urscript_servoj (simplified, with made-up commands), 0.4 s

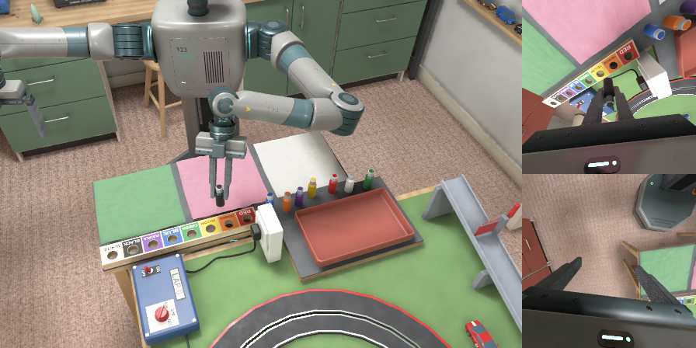R joints 124 77 -96 109 -73 113 -145, 449 -502 231, 0 0 -100, 0 100 0, 128. L joints 91 27 -73 113 73 -98 72, 627 66 155, 41 -8 -91, 17 99 -1, 24. Torso joints 554. Camera 1424 136 1130, -66 4 -75, 4 100 1
right: servoj([2.1613, 1.3478, -1.6679, 1.9036, -1.2783, 1.9762, -2.5322])
right: rq_move(0)
left: servoj([1.5879, 0.4768, -1.2793, 1.9644, 1.2815, -1.7143, 1.2498])
left: rq_move(206)
set_torso([0.554])

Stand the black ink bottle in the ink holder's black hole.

right: servoj([2.1631, 1.3465, -1.6668, 1.9029, -1.2767, 1.9781, -2.5310])
left: servoj([1.5991, 0.2505, -1.3063, 1.7465, 1.2281, -1.6775, 1.1908])
left: rq_move(213)
